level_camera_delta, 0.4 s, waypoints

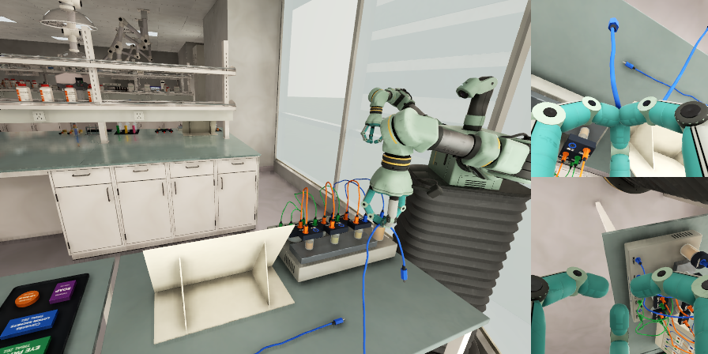R 560 258 1327, -7 97 -25, -26 -25 -93, 23, tips 0 -19 133, 17 10 133, -17 10 133. L 306 316 575, 0 100 0, -17 0 -99, 0, tips 0 8 133, 6 -4 133, -7 -3 133. Base. Camera 658, 1 33 94, 100 -4 0

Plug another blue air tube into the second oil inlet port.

R500500500500500500499t500500500i500500500m499500500 L500500500500500500514t500483486i478514477m522512477 B500500500
